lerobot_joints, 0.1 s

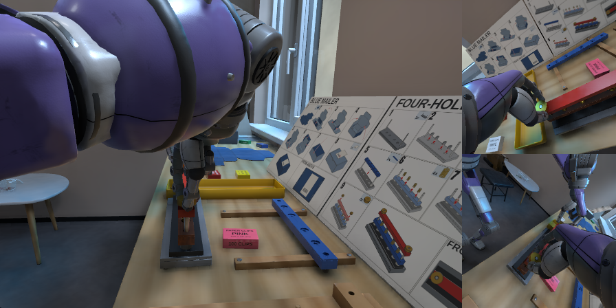R joints 95 46 -57 101 105 -83 -56, 467 -116 104, 0 2 -100, -26 97 2, 15, tips 25 32 123, 25 67 125, 5 58 123, -10 43 56. L joints 102 47 -74 135 42 -99 86, 463 114 105, 1 -1 -100, -99 -11 -1, 18, tips 17 -29 124, 24 -64 126, 5 -60 124, -10 -43 56. Torso joints 326. Base. Camera 448 -521 247, 18 97 -19, 98 -18 4
{"right_j1.pos": 94.8, "right_j2.pos": 46.5, "right_j3.pos": -56.9, "right_j4.pos": 101.0, "right_j5.pos": 104.5, "right_j6.pos": -83.1, "right_j7.pos": -56.0, "right_grip.pos": 16, "right_thumb_x.pos": 24.7, "right_thumb_y.pos": 32.5, "right_thumb_z.pos": 123.2, "right_index_x.pos": 25.0, "right_index_y.pos": 67.4, "right_index_z.pos": 125.3, "right_middle_x.pos": 5.0, "right_middle_y.pos": 57.6, "right_middle_z.pos": 123.1, "right_ring_x.pos": -10.0, "right_ring_y.pos": 42.9, "right_ring_z.pos": 55.8, "left_j1.pos": 101.7, "left_j2.pos": 46.5, "left_j3.pos": -73.9, "left_j4.pos": 135.2, "left_j5.pos": 41.6, "left_j6.pos": -99.3, "left_j7.pos": 85.6, "left_grip.pos": 19, "left_thumb_x.pos": 16.9, "left_thumb_y.pos": -28.7, "left_thumb_z.pos": 124.3, "left_index_x.pos": 24.0, "left_index_y.pos": -63.8, "left_index_z.pos": 125.9, "left_middle_x.pos": 5.4, "left_middle_y.pos": -60.1, "left_middle_z.pos": 124.4, "left_ring_x.pos": -10.1, "left_ring_y.pos": -43.2, "left_ring_z.pos": 55.7, "t1.pos": 325.8, "forward.pos": 0.0, "left.pos": 0.0, "turn_left.pos": 0.0}

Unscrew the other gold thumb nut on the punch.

{"right_j1.pos": 95.0, "right_j2.pos": 46.3, "right_j3.pos": -57.0, "right_j4.pos": 100.9, "right_j5.pos": 104.6, "right_j6.pos": -83.5, "right_j7.pos": -56.5, "right_grip.pos": 18, "right_thumb_x.pos": 23.8, "right_thumb_y.pos": 31.8, "right_thumb_z.pos": 123.2, "right_index_x.pos": 24.3, "right_index_y.pos": 68.2, "right_index_z.pos": 125.3, "right_middle_x.pos": 5.0, "right_middle_y.pos": 59.6, "right_middle_z.pos": 123.1, "right_ring_x.pos": -10.0, "right_ring_y.pos": 42.5, "right_ring_z.pos": 56.4, "left_j1.pos": 101.7, "left_j2.pos": 46.4, "left_j3.pos": -74.0, "left_j4.pos": 135.1, "left_j5.pos": 41.6, "left_j6.pos": -99.4, "left_j7.pos": 85.7, "left_grip.pos": 20, "left_thumb_x.pos": 17.0, "left_thumb_y.pos": -28.2, "left_thumb_z.pos": 124.2, "left_index_x.pos": 23.8, "left_index_y.pos": -64.5, "left_index_z.pos": 125.7, "left_middle_x.pos": 5.4, "left_middle_y.pos": -60.8, "left_middle_z.pos": 124.1, "left_ring_x.pos": -10.1, "left_ring_y.pos": -42.8, "left_ring_z.pos": 55.3, "t1.pos": 325.8, "forward.pos": -0.1, "left.pos": 0.0, "turn_left.pos": 0.0}
